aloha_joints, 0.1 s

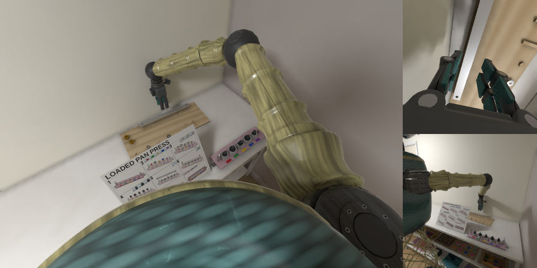R joints 93 16 56 66 -72 -62 -58, 910 -61 124, 0 -1 -100, -98 -21 0, 40. Torso joints 837. Base. Head -20 54. Camera 119 -25 855, 55 -20 -81, -34 -94 0
[1.631, 0.272, 0.970, 1.146, -1.253, -1.076, -1.010, 0.36, 0.837, 0.000, 0.000, 0.000, -0.351, 0.948]

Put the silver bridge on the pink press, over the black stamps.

[1.606, 0.260, 0.957, 1.122, -1.253, -1.052, -1.018, 0.36, 0.837, 0.000, 0.000, -0.001, -0.353, 0.947]
